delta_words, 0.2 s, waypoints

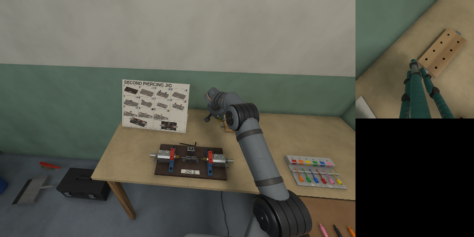R 279 654 758, 36 82 44, 93 -28 -24, 31. Base. Camera 717, 0 66 75, 100 0 0

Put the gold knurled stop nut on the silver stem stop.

R left 39 up 3 near 45 cw 16 close 31 B500500500
